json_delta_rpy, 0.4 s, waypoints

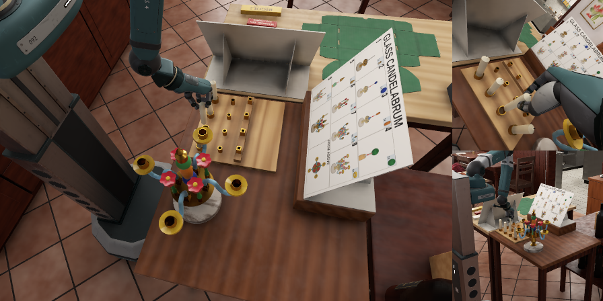R 402 139 158, 0 0 -100, 94 34 0, 6, tips 16 33 124, 16 64 125, 6 44 63. Base. Camera 624 -380 799, -15 50 -86, 98 21 -5

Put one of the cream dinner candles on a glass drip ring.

{"arm": {"position": {"x": 14.7, "y": -10.8, "z": 48.3}, "rotation": {"roll": -0.1, "pitch": 0.0, "yaw": -2.5}, "grip": 0.00, "thumb": {"thumb_x": 0.7, "thumb_y": 8.6, "thumb_z": -2.5}, "index": {"index_x": 1.4, "index_y": -8.5, "index_z": -2.1}, "middle": {"middle_x": 0.0, "middle_y": 0.2, "middle_z": -0.1}}, "base": {"forward": -0.1, "left": 0.0, "turn_left": 0.0}}
